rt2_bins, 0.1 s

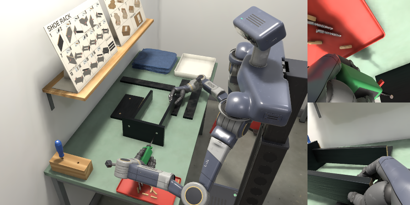R 422 -299 56, 13 83 -54, 97 1 26, 8, tips 21 36 123, 21 61 126, 3 57 125, -13 55 122, -27 56 108. L 432 197 104, -6 -100 -6, 23 -7 97, 34, tips 25 -24 124, 21 -74 126, 4 -71 125, -12 -67 122, -28 -68 109. Base. Camera 138 1001 1093, 24 -75 -62, -95 -31 0

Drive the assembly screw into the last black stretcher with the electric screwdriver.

0 128 128 128 128 128 128 255 128 128 128 128 128 128 128 128 128 128 128 128 128 128 128 135 132 132 134 120 120 205 128 128 128 128 128 128 128 128 128 128 128 128 128 128 128 128 128 128
